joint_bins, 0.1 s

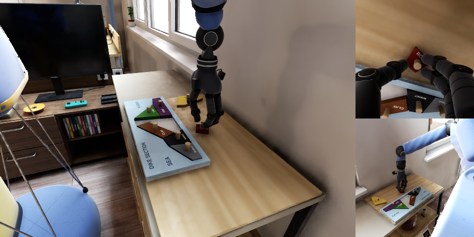R joints 113 47 -127 112 -67 7 -130, 704 -321 51, 0 0 -100, 19 -98 0, 24, tips 0 -24 176, 15 22 178, -15 23 178. Torso joints 578. Camera 379 -801 388, 38 78 -50, 90 -43 1

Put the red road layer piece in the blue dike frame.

128 128 128 128 128 128 128 28 128 132 128 128 123 128 128 124 128 128
